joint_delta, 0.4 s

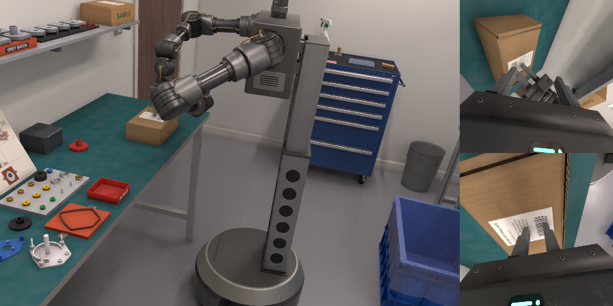R joints 87 7 -111 88 -54 -1 85, 512 3 93, 2 24 -97, -100 7 -1, 27. L joints 64 38 -121 138 54 -66 -37, 463 100 189, 74 -43 -51, 55 -4 83, 77. Torso joints 852. Base. Camera 20 1706 791, 8 -90 -44, -98 -14 11

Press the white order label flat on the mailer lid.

R564546519583471531541501 L686571393538302530766500 T498 B500500500
